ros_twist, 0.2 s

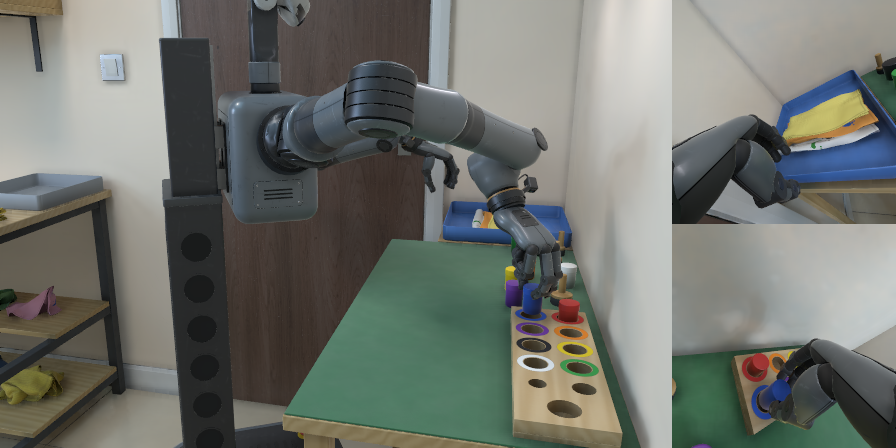R 430 -430 840, 0 0 -100, 16 -99 0, 26, tips 17 24 124, 25 69 125, 6 66 125, -14 43 56. L 571 244 876, 17 -1 -99, -99 4 -17, 37, tips 17 -20 124, 26 -73 125, 6 -73 125, -15 -73 121. Base. Camera -157 -1297 1220, 26 93 -26, 96 -27 -1

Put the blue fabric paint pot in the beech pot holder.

right_twist: {linear: {x: -0.007, y: -0.002, z: -0.005}, angular: {x: 0.00, y: 0.00, z: 0.00}}
right_gripper: {position: 0.011}
right_thumb: {thumb_x: 0.000, thumb_y: 0.000, thumb_z: 0.000}
right_index: {index_x: 0.000, index_y: 0.000, index_z: 0.000}
right_middle: {middle_x: 0.000, middle_y: 0.000, middle_z: 0.000}
right_ring: {ring_x: 0.000, ring_y: 0.000, ring_z: 0.000}
left_twist: {linear: {x: 0.000, y: 0.000, z: 0.000}, angular: {x: 0.00, y: 0.00, z: 0.00}}
left_gripper: {position: 0.037}
left_thumb: {thumb_x: 0.000, thumb_y: 0.000, thumb_z: 0.000}
left_index: {index_x: 0.000, index_y: 0.000, index_z: 0.000}
left_middle: {middle_x: 0.000, middle_y: 0.000, middle_z: 0.000}
left_ring: {ring_x: 0.000, ring_y: 0.000, ring_z: 0.000}
cmd_vel: {linear: {x: 0.000, y: 0.000}, angular: {z: 0.00}}
